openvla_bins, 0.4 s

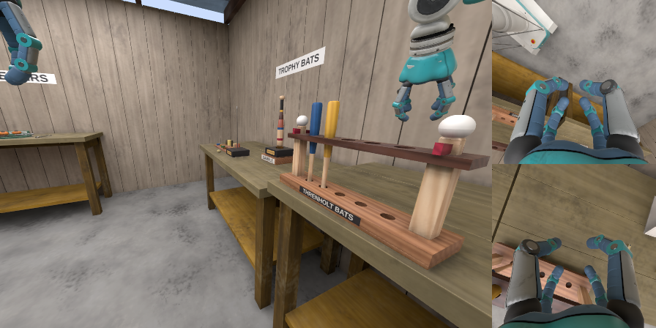R 409 -125 411, 37 78 51, 8 52 -85, 54, tips 0 -34 123, 34 0 123, 0 34 123, -34 0 123. L -309 -114 215, 0 96 29, -98 6 -21, 28, tips 0 20 123, 21 0 123, 0 -21 123, -21 0 123. Base. Head -12 15. Camera 234, 0 -96 -26

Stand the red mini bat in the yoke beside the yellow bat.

129 128 126 128 128 128 108 128 128 128 128 128 128 128 128 128 128 128 128 128 128 126 128 128 128 56 128 128 128 128 128 128 128 128 128 128 128 128 136 129 121 128 128
